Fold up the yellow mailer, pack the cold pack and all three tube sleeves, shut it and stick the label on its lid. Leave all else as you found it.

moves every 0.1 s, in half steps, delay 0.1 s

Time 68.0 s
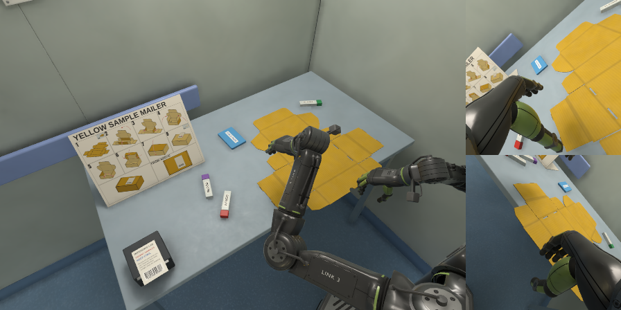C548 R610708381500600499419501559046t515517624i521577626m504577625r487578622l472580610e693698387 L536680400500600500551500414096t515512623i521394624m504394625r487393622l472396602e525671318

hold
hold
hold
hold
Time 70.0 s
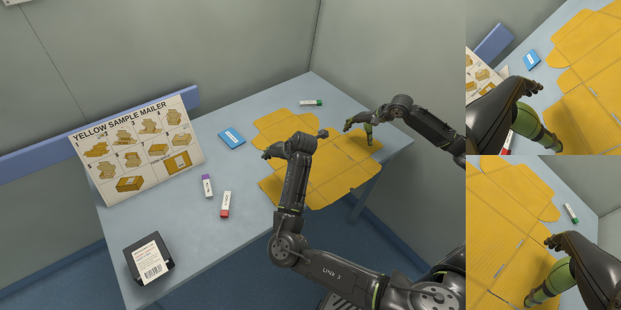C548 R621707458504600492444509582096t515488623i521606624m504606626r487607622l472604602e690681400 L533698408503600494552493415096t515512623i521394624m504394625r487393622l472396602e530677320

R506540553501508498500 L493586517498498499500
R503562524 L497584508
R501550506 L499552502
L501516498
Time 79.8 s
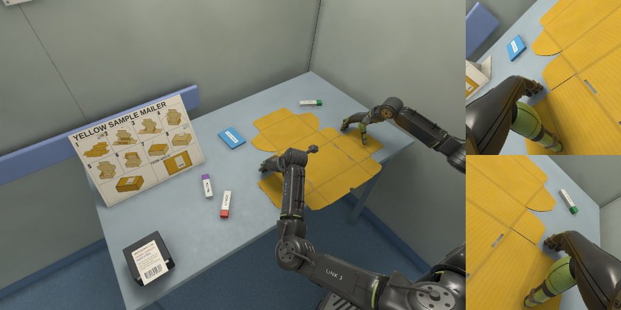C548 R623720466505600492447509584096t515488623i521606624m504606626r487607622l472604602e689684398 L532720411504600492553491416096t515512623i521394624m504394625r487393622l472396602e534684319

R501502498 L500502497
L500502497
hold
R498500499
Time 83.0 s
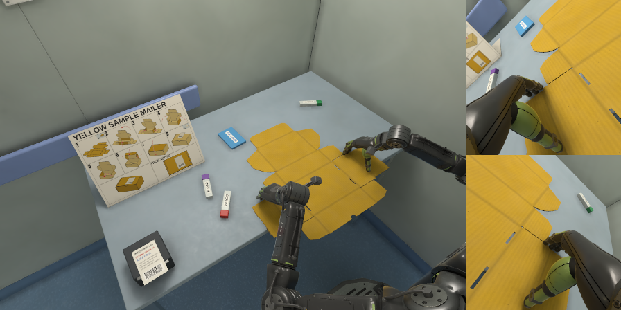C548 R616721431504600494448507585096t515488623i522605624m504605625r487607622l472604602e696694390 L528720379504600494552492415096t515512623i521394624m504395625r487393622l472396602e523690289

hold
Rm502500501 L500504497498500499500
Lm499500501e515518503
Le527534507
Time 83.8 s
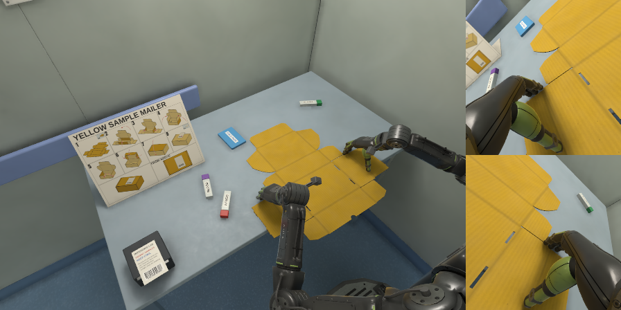C548 R617721431504600494448507585096t515488623i522605624m505606626r487607622l472604602e696694390 L528720379504600494552493415096t515512623i521394624m503395626r487393622l472396602e528696291

L500504497
hold
Rm501501500 Lm500499500
R500496497493502503500t500510502i499484502m500501500r500489500l500492504 L503490500498500499500t500495501i500505501m500504500r500505500l500503502
R501482498485506514500t500511502i499483502r500488500l500491505 L513460502500506500500
R503468502479510522500t500514501i500486501r500488500l500492504 L535444510502510501500t500494501i500506501m501504500r500505500l500503502
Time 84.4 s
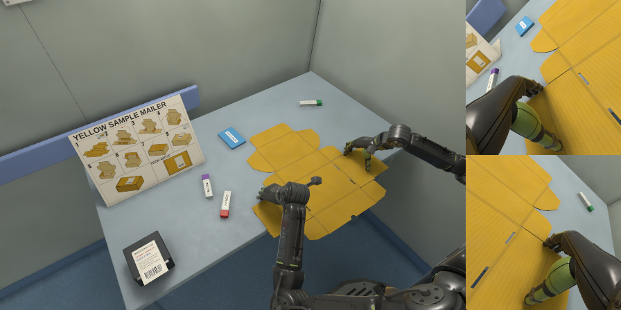C548 R616719431499599489450509586088t515496625i521592626m504607625r488597622l472598606e697694389 L529717379504600493550492414095t515508624i521399625m503398625r488397622l472398604e528696292

R507458505478512524500t500510500i500496500r500489500l500493503 L563460518503510502500t500496501i500502501m501500500r500504500l500503502
R506458502477514525500t500508499i500497500r500495500l500492503 L585486526503510502500t500487502i500507501m500503500
R506462502479514527500t500502500i500497500m500496500r500499500l500498501 L594498530504512501500t500496501i500502500m500501500r500501500
R504464501480512525500t500501500i500498500r500498500l500497501 L594500533504510501500t500489501i500505500m500503500
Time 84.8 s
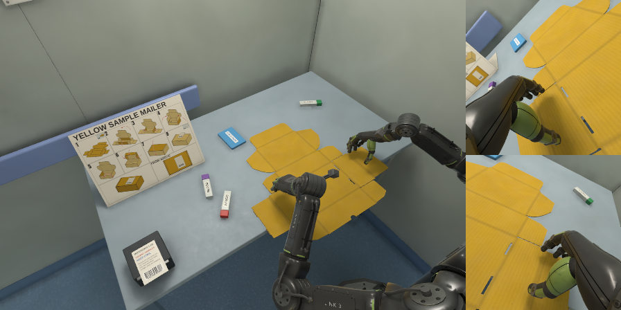C548 R616711431479594474456515589074t515507625i521586626m504606625r488589622l472590609e699694389 L545712385502600496543495410081t515499626i521405626m504400625r488401622l472402606e532697300

R503462500480512525500t500501500m500488500r500497500 L594500533506510502500t500506499i500497499
R500464497478512524500m500488500 L594500530505510503500m500501500
R495466494478512524500m500488500 L592500529503512502500
R491468491479514527500t500503500i500498500m499500500 L580514525503510500500
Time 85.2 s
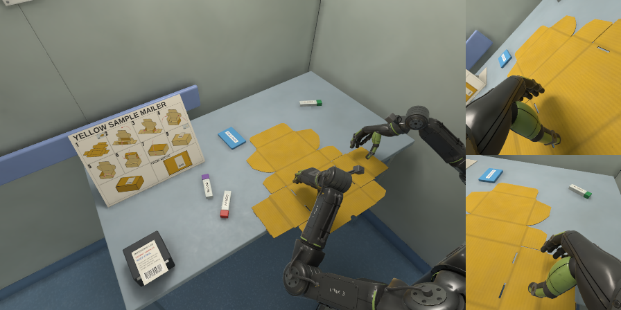C548 R616704430460584463461521590066t515508625i521585626m504592625r488586622l472588610e700695388 L566713392500600498536499407087t515504625i521402625m504401625r488401622l472402606e542699311

R490468490479514527500t500515499i500492500m500499500 L556540518503506500500
R490468490480512525500t500501500i500500499m500499500 L531548508
R487468491478512524500t500495500i500503500m500493500l500502499 L512526501
R488468489478512524500t500492500 L501504498
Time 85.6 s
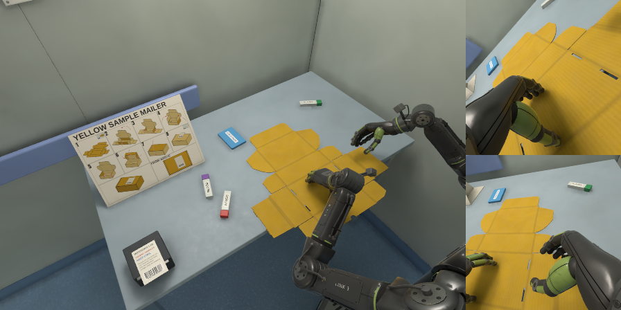C548 R612697428441567456465529589060t515512625i521584625m504589626r488586622l472588610e699698385 L574720395500600499534499406088t515504625i521402625m504401625r488401622l472402606e547702312

R488470489480512525500i500502500l501500500
R490470490480514525500l500499500
R488470489478514524500
R490474490482510522500
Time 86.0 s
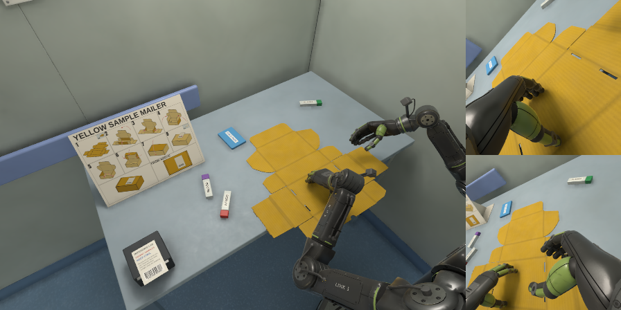C548 R609690427426548453468537587062t515508624i521586625m504586626r488586622l472588609e697702382 L574720395500600500534500406088t515504625i521402625m504401625r488401622l472402606e547703312

R495484494
hold
R500498497
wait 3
R498498496
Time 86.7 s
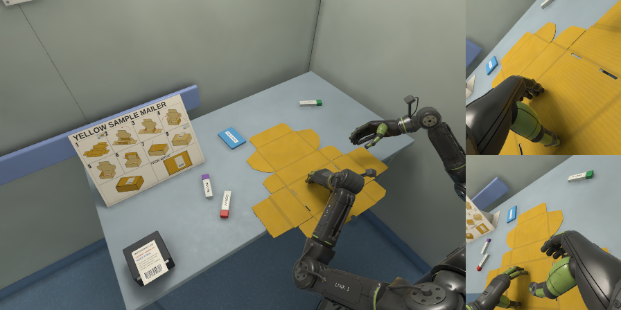C548 R609688426423542453468538587062t515508624i521586625m504586626r488586622l472588609e696703381 L574720395500600500534500406088t515504625i521402625m504401625r488401622l472402606e547703312

hold
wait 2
L500502497
L500506497
L500512497
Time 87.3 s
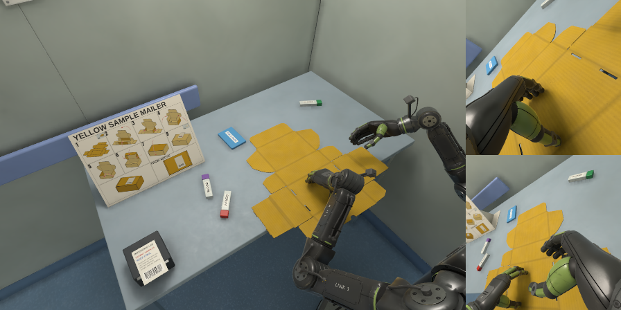C548 R608688426423542453468538587062t515508624i521586625m504586626r488586622l472588609e696703381 L574720395500600500534500406088t515504625i521402625m504401625r488401622l472402606e547703311

L500514497
L500516497
L500518497
hold
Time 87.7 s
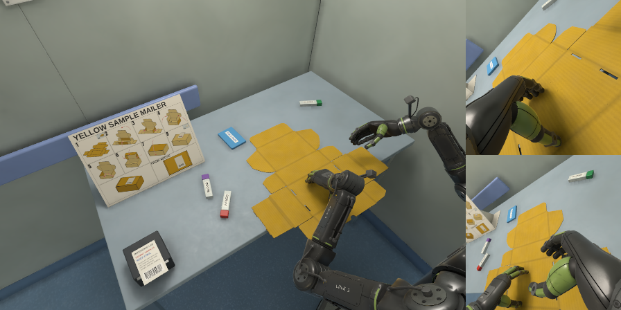C548 R609688426423542453468538587062t515508624i521586625m504586626r488586622l472588609e696703381 L574721396499600501534501406088t515505625i521402625m504402624r488401622l472402606e547703311

hold
L501518496498502499500
L502518494505502503500
L501518491513500509500m501497501
L503520490520500514500t500498499
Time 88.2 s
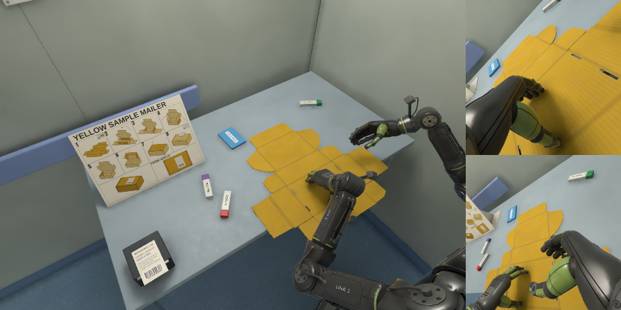C548 R608688426423542453468538587062t515508624i521586625m504586626r488586622l472588609e696703381 L574720396496600507533508406089t515506624i521402625m504403625r488401622l472402606e546704309

L503520490522500513500m501496501
L503522490521500512500
L501522491522500513500t500497501
L502524494522502513500t501498501
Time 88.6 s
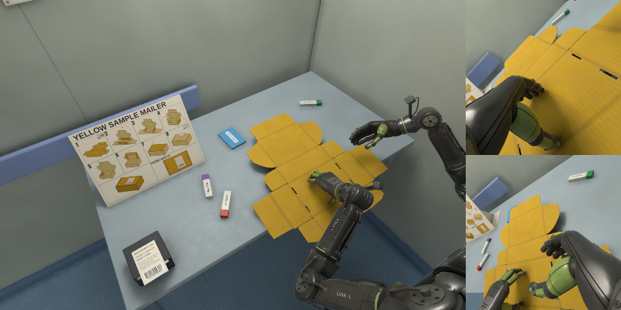C548 R609688425423542453468538587062t515508624i521586625m504586626r488586622l472588609e696703381 L574720394486596523532526409089t514505623i521402625m504402625r488401622l472402606e546707303

L501524496522502513500
L499524494522500513500t501498501m501497501
L499524494521500515500
L498524496521500515500m501497501
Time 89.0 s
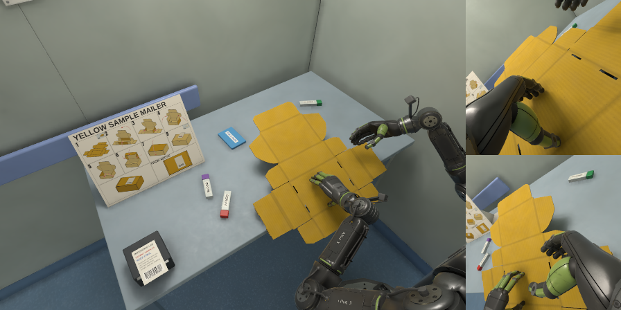C548 R609688425423542453468538587062t515508624i521586625m504586626r488586622l472588609e696703381 L575719393477589539528544415088t514504624i521402625m504401626r488401622l472402606e547710297

L498526499522500513500
L497526500522500513500t502499501
L496526499521500515500
L496526499521500515500
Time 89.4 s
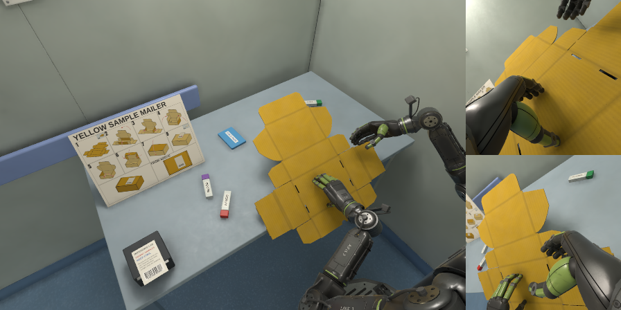C548 R609688425423542453468538587062t515508624i521586625m504586626r488586622l472588609e696703381 L576719392468579553523561424087t514503625i521402625m504401626r488401622l472402606e549713290

L494524501521500512500t503500500
L494524505513500509500t502502500m501498500
Lt502496501i500503501m500501500
Lt501490501i500506501m500503500
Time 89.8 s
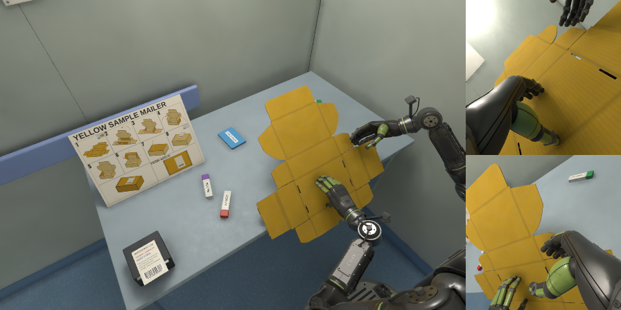C548 R609688425423542453468538587062t515508624i521586625m504586626r488586622l472588609e696703381 L576719392464571561519569431086t514502625i521403626m503400625r488401622l472402606e550714287

Lt502484501i500509501m501505500
R497502505 Lm501506501
R498516520496504499500 L489518509500500500500t502487501i500504501m501506501
R498530540492506497500 L489516509t502491501i500501501m501504501
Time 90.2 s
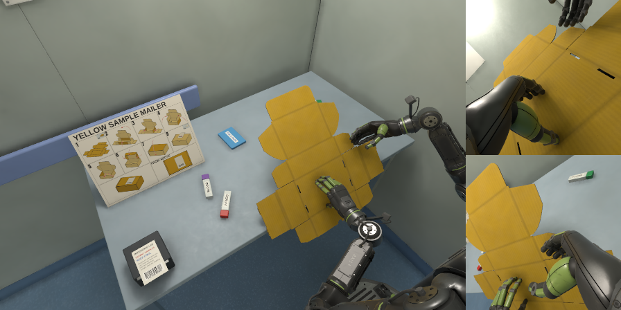C548 R609689427422542453469539587062t515508624i521586625m504586626r488586622l472588609e696703381 L577720391464571561519569430083t513501625i521407626m503399625r488401622l472402606e550714287

R489540546 Lt502495501i500499500
R475542541497502498500 Lt502497501m500503501
R462540532485498497500 L489516509t502498500i500498499
R451534527473494496500 L490516507t502498500m500502500
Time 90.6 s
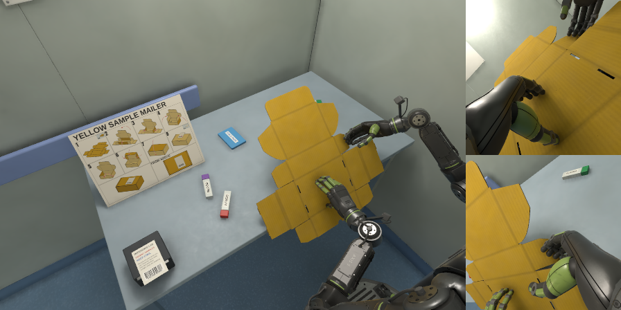C548 R605697435423540451470545584062t515508624i521586625m504585625r488586622l472588609e691702383 L577720392464571561519569430083t513501625i521406626m504401625r488401622l472402606e550714287

R444526517467492494500 Lt502499500i500498500
R442518505467492494500 Lt502500500i500498500
R450508498468490497500
R459502495470488501500 Lt502500500i500499500
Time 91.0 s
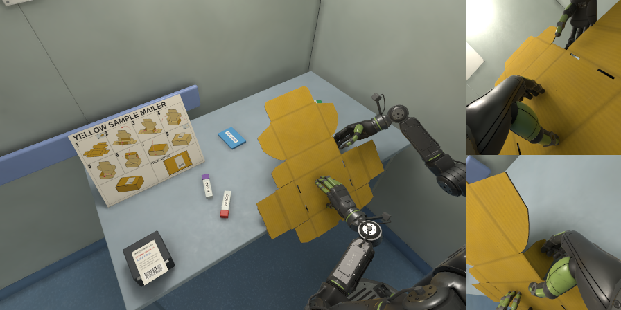C548 R594701436427529438467565569062t515508624i521584625m504585625r488586622l472588609e678697389 L577720392464571561519569430085t513502625i521404626m504401624r488401622l472402606e550714287

R475500497480492503500i500502500 Lt502501500
hold
R497500500 Lm500501501
hold
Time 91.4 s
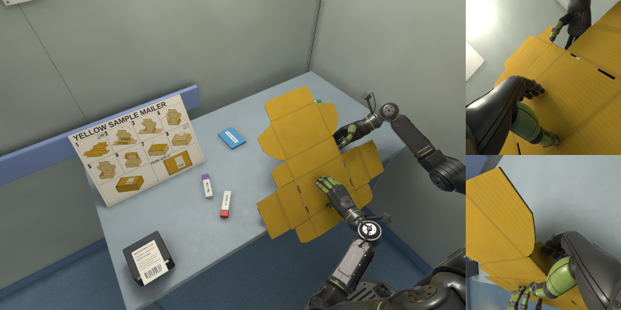C548 R591700435429522433464570562063t515508624i521586625m504585625r488586622l472588609e675695391 L577720392464571561519569430085t513502624i521403626m504401624r488401622l472402606e550714287

Ri501500500
Lt502501500i500499499
R498500503
R497502505 Li500499500
hold
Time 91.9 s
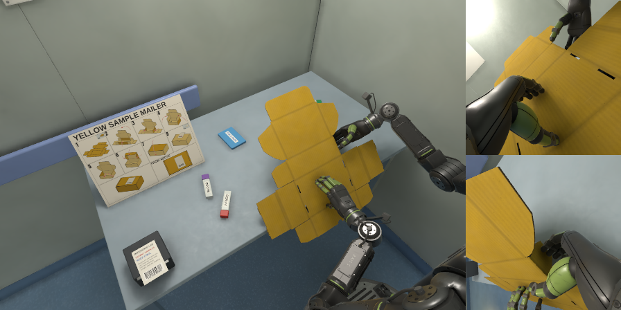C548 R591701435429522433464570562063t515508624i521586625m504585625r488586622l472588609e675695391 L577720392464571561519569431086t513502624i521402625m504401624r488401622l472402606e550714286

R496502502
hold
Ri500499501
R498502503500502497500 L490516507498500499500
R499506512497508490500 L489514509492500497500
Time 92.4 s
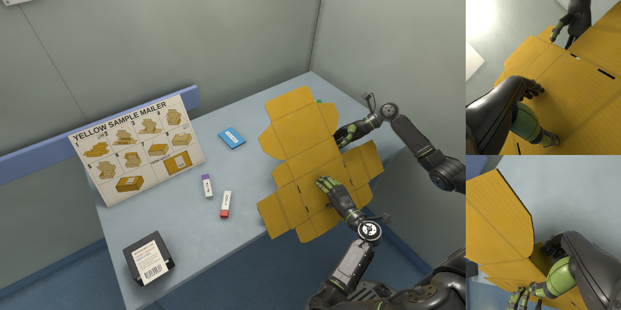C548 R591701435429523433465570562062t515508624i521586626m504585625r488586622l472588609e675694391 L577720392464571561519569430086t513503624i521402626m503401624r488401622l472402606e550714287

R502510518494514484500 L487514511486500492500
R502516518493516483500 L487514511483500490500
R501516516497514488500i499500499 L489516509483500490500
R501512513507506497500 L489516509484498491500
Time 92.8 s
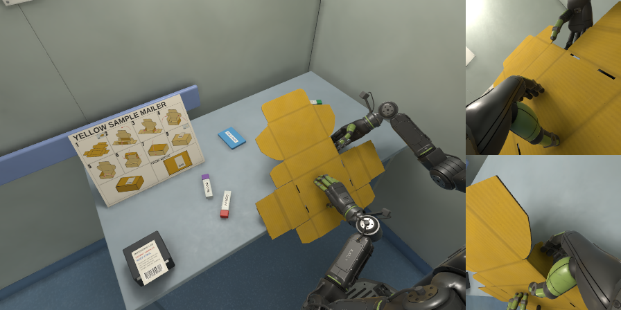C548 R592704439425528440479575562062t515508624i521585626m504585625r488586622l472588609e675693392 L576720392469579553523560423086t513503624i521402626m504402624r488401622l472402606e549713290

R500506510517496504500 L489516509483500490500
R499504509522490511500 L489518509480500490500
R497504508524488515500 L489518509480500490500e491488523
R499508504526488516500i501500500 L490518507479500488500
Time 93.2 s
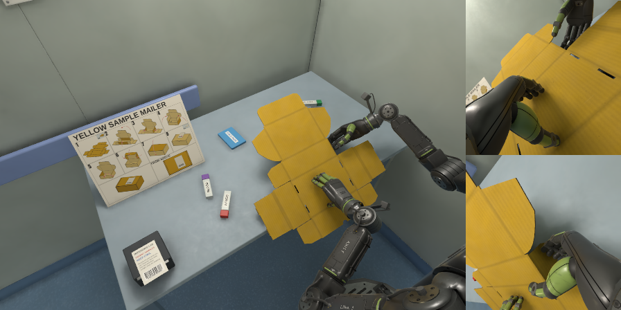C548 R592705441426532441470564571062t515508624i520586625m504585625r488586622l472588609e676695391 L576720393475587543526549417087t514503624i521402626m503401624r488401622l472402606e548712294

R502508504526488516500 L490518507476500485500
R504508505525488513500 L493520507473500486500t500501500
R505508503525488513500 L495520507473500486500
R507508500526490516500 L495522507475502487500
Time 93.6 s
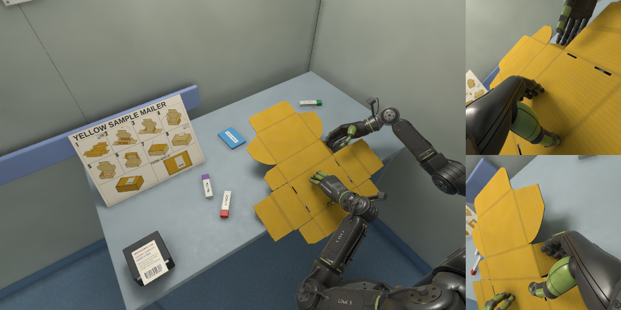C548 R593707441429536440457545578062t515508624i521585625m504585625r488586622l472588609e678698388 L575720394483594529531533411087t515503624i521402626m502400624r488401622l472402606e548709300

R510510500526490516500 L495522504477502488500
R511510498527490514500 L495522504477502488500
R512512497525490513500 L496522502477500488500
R515510496525492513500 L496522502478500489500
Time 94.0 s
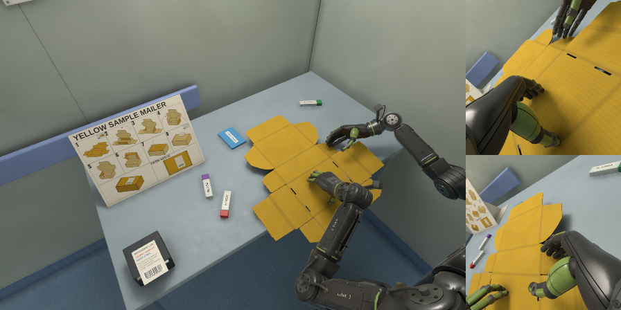C548 R596710441429540441447525581062t515508624i521585625m504585625r488586622l472588609e680701385 L574720395492599514533516407088t515504624i521402626m502401624r488401622l472402606e548707306

R518510496522494513500 L497522500481502492500
R523510492522496513500 L498522499483502490500
R524510490521496512500 L498522499484502491500
R515506493513498507500e535502496
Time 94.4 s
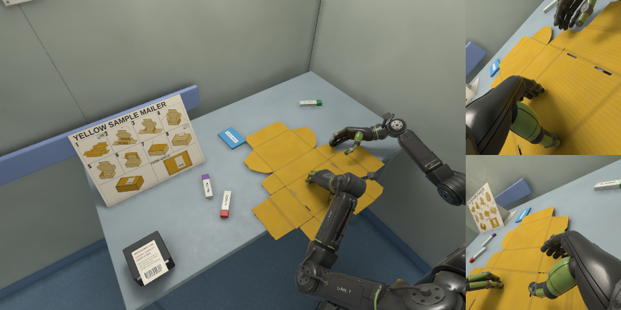C548 R600712440428542445442505581062t515508624i521585625m504585625r488586622l472588609e683705381 L574721396499600502533502406088t515505624i521402626m502401624r488401622l472402606e549704311

Re545484513
Re545476520
Re539474521 L500520493497500498500
R500498497e538472520
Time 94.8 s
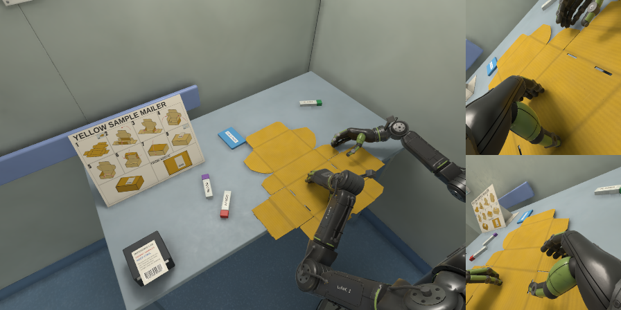C548 R601713440427543446442503581062t515508624i521585625m504585625r488586622l472588609e693701384 L574721396500600501534501406088t515505624i521402626m503402624r488401622l472402606e549704311

Re533472519
R502496497t500495500i500504500m500505500r500504500l501501500e533470519
R525488479t500484500i500516500m500517500r500514500l500511496e556480501
R550474457504502498500t500481499i500519499m500520500r500516500l500513495e581488479
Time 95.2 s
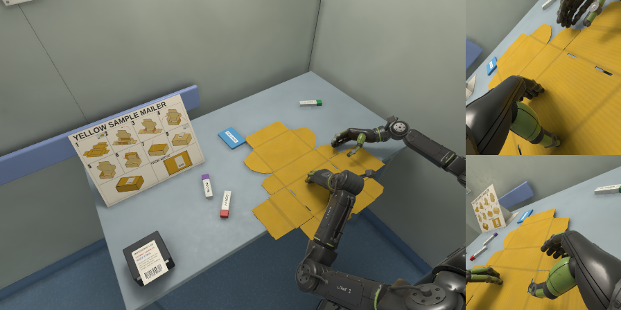C548 R603711438427543446442503581076t515501625i521593626m504593626r488592622l473592608e702695387 L574721396500600501534501406088t515505624i521402626m503402624r488401622l472402606e549704311

R544474448515506496500l499512494e584490472
R524478453528510495500r500508500l500507496e572484475 L500520493497504500500
R507484456532510493500r500505500l500503498e558482480 L497520493497514500500
R501484457533510492500t500499500e549480483 L493520493496526499500
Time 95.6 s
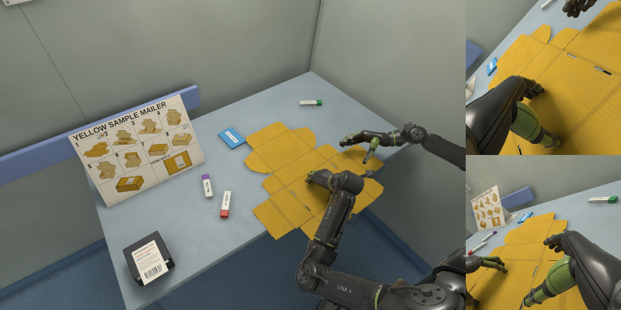C548 R610707429426554459447491584096t515489623i521606624m504606626r487607622l473602604e718692382 L574721396499600501530501405088t517505624i521402626m502402624r488401622l472402606e548704310

R501486457535512493500 L489520492496534499500
R501486457535512493500 L487520493496536499500
R500488456535510493500 L489518495496538499500
R499490457535510493500 L489518495494538498500
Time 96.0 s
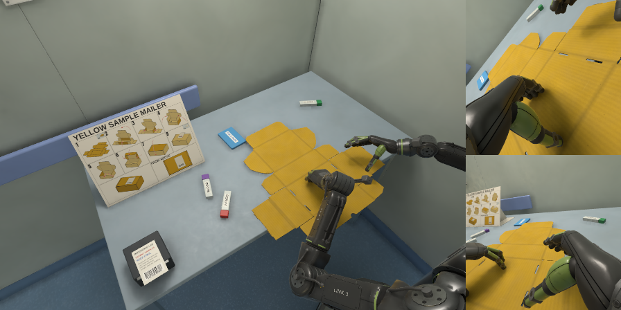C548 R611705420427566481453472584096t515488623i521606624m504606626r487607622l473601604e725691377 L571721395499600501507501400088t518506624i521402626m502403624r488401622l472402606e542702308

R495494459535512493500 L492518494494536498500
R492498460535512493500 L492518494494536498500
R490502459535512493500 L492518494494538498500
R487504459535512493500 L492518494493538500500
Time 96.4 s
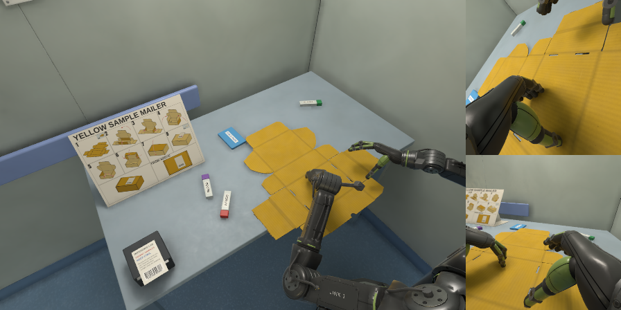C548 R609704412430571505458453578096t515488623i521606624m504606626r487607622l473601604e722703365 L569721395499600501481500402088t517505624i521402626m501403624r487401622l472402606e537699306

R487502459535512493500 L492518494493538500500
R489502460535512493500 L495518494491536499500
R489504460536512491500 L497518493491524499500
R489504460535514493500
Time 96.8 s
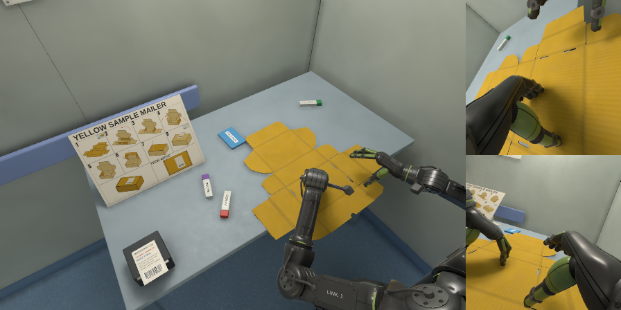C548 R607705404435570530461436567096t515488623i521606624m504606626r487607622l473601604e714714349 L566721395499600500461500408088t515505624i521401626m501403624r487401622l472402606e534696306

R490504459535514493500
R490504459535512493500 L505518493
R490504459535512493500e468516404
R491506457533512492500e472506404
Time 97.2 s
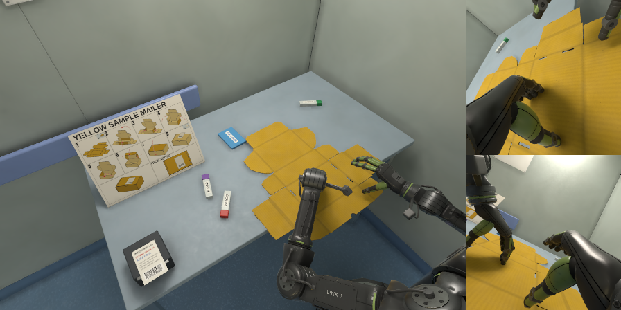C548 R605705396443563553463423552096t515488623i521606624m504607626r487607622l473601604e707720328 L567721395499600500460500408088t515504624i521401626m501402624r487401622l472402606e534696306

R500508441523510495500e495494410
R509512423512504497500e520482421
R515528417e535472427
R515544424e541468443
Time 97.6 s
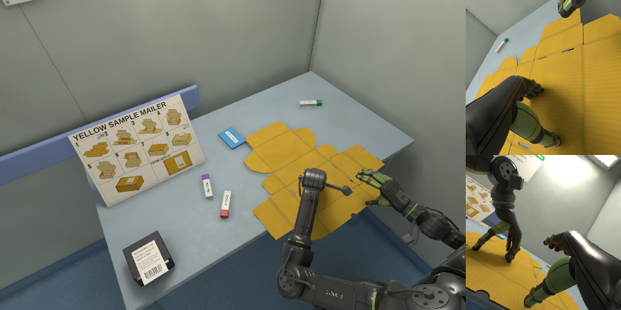C548 R606708380447558562463418544096t515488623i521606624m504607626r487607622l473601604e709717309 L567721395499600500460500408088t515504624i521401626m501402624r487401622l472402606e534696306

R508534451e527478473
Re511492495
hold
hold
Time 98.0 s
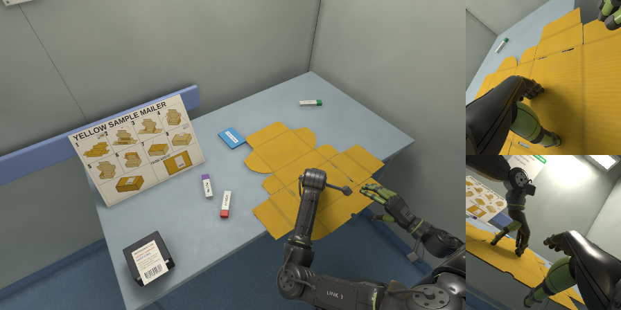C548 R607713374446558562463418544096t515488623i521606624m504607626r487607622l473601604e713714306 L567721395499600500460500408088t515504624i521401626m501402624r487401622l472402606e534696306

hold
hold
R503500502
R505498503500502500500
hold
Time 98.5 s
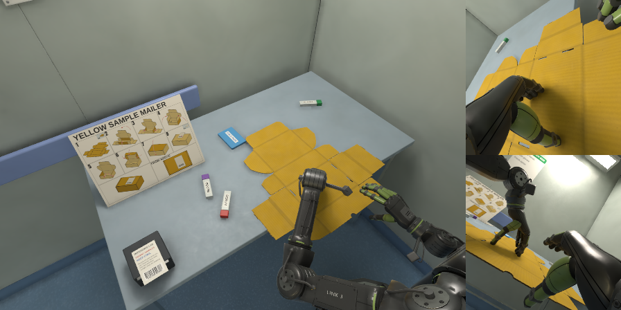C548 R608713374447558562463418544096t515488623i521606624m504607626r487607622l473601604e713714306 L567721395499600500460500408088t515504624i521401626m501402624r487401622l472402606e534696306

hold
R500470532t500504501i500497501m500497500r500497500l499498501e497514539 L505518493492504501500
R497446562t500513501i500484501m500488500r500488500l500489505e493526586 L506518492492506501500
R494452587500498500500t500514501l500489505 L506518492492508501500
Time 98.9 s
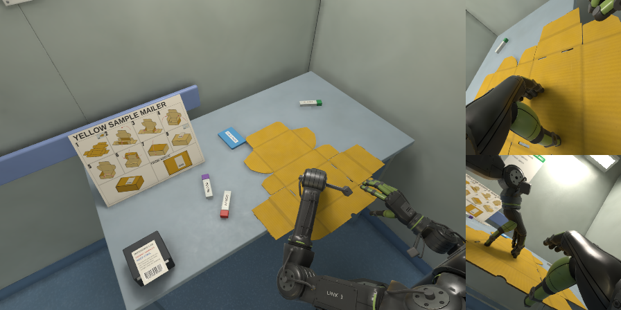C548 R608707380447557562463418544093t515492624i521599626m504602626r488602622l473596607e712717314 L567721395499600500459500409088t515504624i521401626m501401624r487401622l472402606e534696306

R492474597i500489500m500489500r500489500l500495502 L506518492
R496484585490500503500i500496500m500489500r500489500l500497501 L507518490493508500500
R500488562478500507500t500504499i500496500m500495500r500496500 L507516490
R504490542468498507500t500503500m500495500r500496500 L507502490492506501500
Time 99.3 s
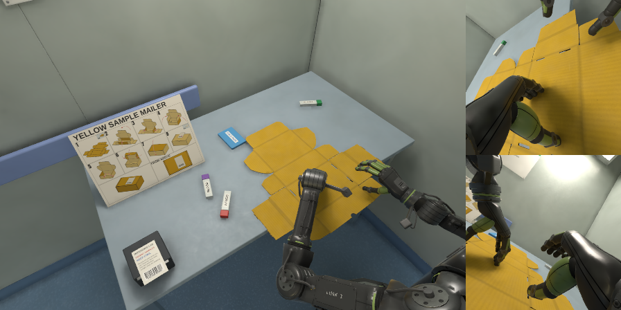C548 R607703398446561558465421550069t515504625i521587626m504588626r488588622l473589609e710718336 L567721394499600500456500410088t514504624i521401626m501400624r487401622l472402606e534695306

R507490532465498507500t500504500 L506490492492502501500
R507490527464498506500t500505500i500497500 L508486496494486501500
R506492526463498508500t500502500i500499500 L508486499498472499500t500501500
R506492526464500509500i500501500 L510490500498466499500
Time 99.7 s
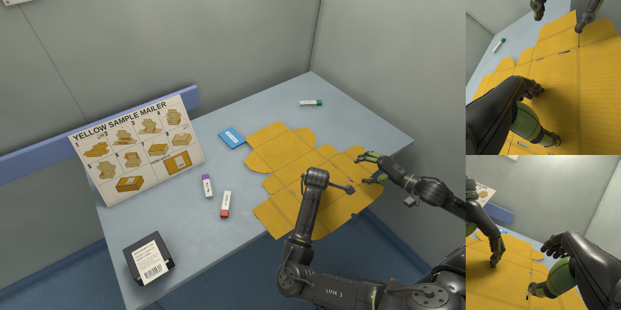C548 R608702405441571539468436570061t515509625i521584625m504585626r488587622l473589609e711715350 L569719393499600497465497406087t515504624i521402626m504402625r487401622l472402606e534695306

R506494516477500505500 L507492500500478500500
Ri500501500
hold
R500498497500500500500 L500498497500500500500
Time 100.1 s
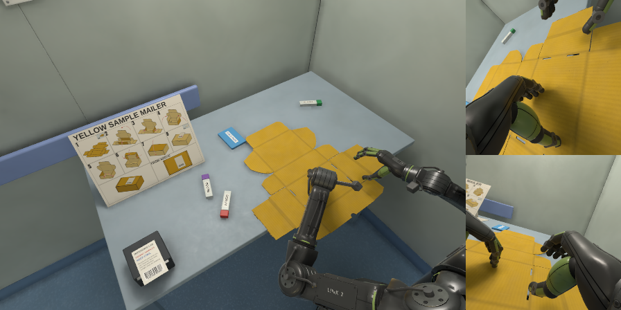C548 R609701407440573531470443576062t515509625i521586625m504585626r488587622l473589609e712714354 L570718393499600497474497403088t514505624i521402626m504402625r487401622l472402606e535696307

R500496500496500502500 L500496500503494500500
R503494502490500503500 L500494500504486501500
R505494511480498503500 L503492500504476501500
R505494521471498506500 L507492500503468500500
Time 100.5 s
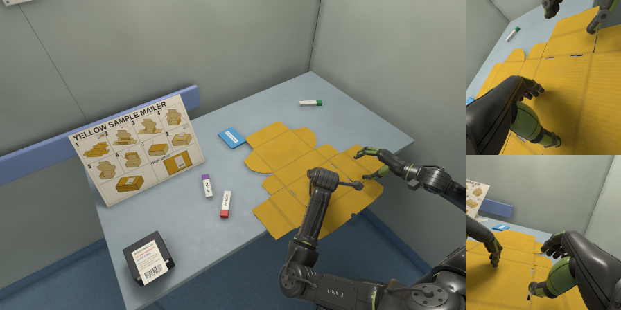C548 R609701408438575525470448580062t515509625i521586625m504585626r488587622l473589609e712713357 L570717394500600499484499401088t514505624i521402626m504402625r487401622l472402606e536697307

R507492527464500509500 L512494501502464501500
R507492527463500508500 L512498501500464500500
R506492526463498508500 L511502498500464500500
R504488525464498509500 L511504498500464500500
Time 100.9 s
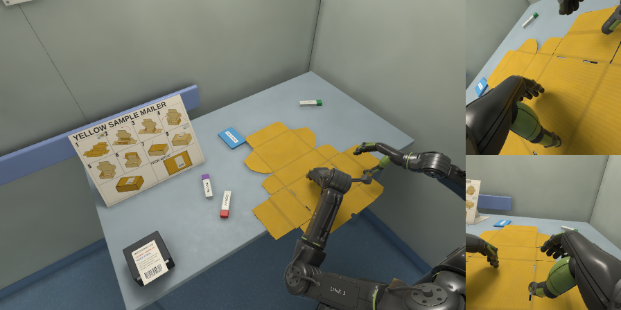C548 R610700413433574504472470591062t515509625i521586625m504585626r488587622l473589609e712709365 L572717394500600500511500401088t514505624i521402626m504402625r487401622l472402606e541700309

R501484523464500509500 L511508498500466500500
R498482520463500508500 L510514500500470500500
R498480520463498508500 L508512499500480500500
R498478520464498506500 L504504498500490500500
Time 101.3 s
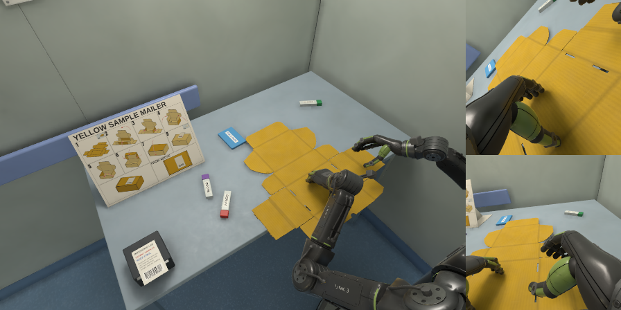C548 R610697418429568484473495596062t515509625i521586625m504585626r488587622l473589609e710705373 L574720394500600500532500405088t514505624i521402626m504402625r487401622l472402606e547703311

R496478519465498507500
R496480519464498509500
R496482519463500508500
R496482519463500508500
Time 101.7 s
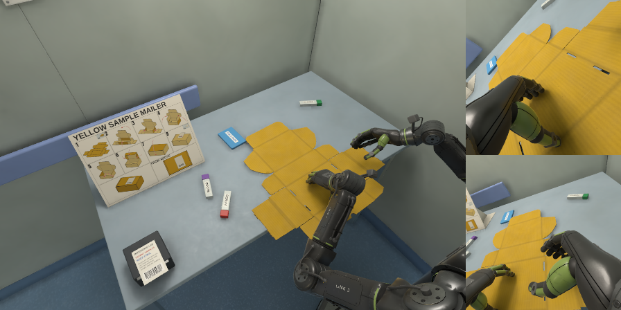C548 R609692422425557466472520594062t515509625i521586625m504585626r488587622l473589609e706702379 L574720394500600500534500406088t514505624i521402626m504402625r487401622l472402606e547703311

R496482519465500507500
R496480519465500507500
R496484512474498506500
hold
